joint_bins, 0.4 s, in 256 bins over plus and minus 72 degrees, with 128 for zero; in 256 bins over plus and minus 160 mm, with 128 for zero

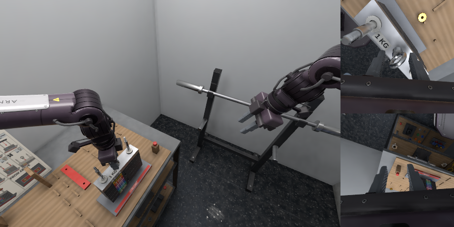R joints 120 77 -109 112 -75 18 48, 469 -297 357, 21 32 -92, -97 19 -16, 37. L joints 111 42 -122 114 -68 7 -99, 433 185 232, 0 0 -100, 98 22 0, 45. Torso joints 835. Base. Camera 138 -7 760, 71 -5 -70, -7 -100 0

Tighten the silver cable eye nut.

128 128 128 128 128 128 128 85 121 130 137 126 121 126 217 103 127 128 128 128
